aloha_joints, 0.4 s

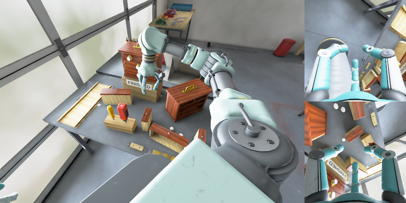R joints 73 58 -61 98 137 -128 21, 477 -345 1083, -5 14 -99, 46 88 10, 56, tips 0 -41 146, 29 17 146, -29 16 146. L joints 60 66 -60 136 105 -104 -88, 405 269 1050, 28 -14 -95, 95 -8 29, 43, tips 0 30 147, 26 -15 147, -26 -15 147. Torso joints 475. Base. Head -40 47. Camera 87 -51 1511, 52 -44 -73, -64 -77 0
[1.056, 1.156, -1.042, 2.373, 1.832, -1.812, -1.530, 0.30, 0.000, 0.030, 0.147, 0.026, -0.015, 0.147, -0.026, -0.015, 0.147, 1.273, 1.016, -1.071, 1.702, 2.389, -2.232, 0.368, 0.39, 0.000, -0.041, 0.146, 0.029, 0.017, 0.146, -0.029, 0.016, 0.146, 0.475, 0.000, 0.000, 0.000, -0.698, 0.820]

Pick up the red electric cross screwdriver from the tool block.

[1.054, 1.157, -1.042, 2.374, 1.831, -1.811, -1.531, 0.30, 0.000, 0.029, 0.146, 0.026, -0.015, 0.147, -0.026, -0.015, 0.146, 1.310, 0.804, -1.194, 1.716, 2.227, -2.163, 0.811, 0.44, 0.000, -0.039, 0.147, 0.034, 0.019, 0.147, -0.034, 0.019, 0.147, 0.476, 0.000, 0.000, 0.000, -0.696, 0.820]
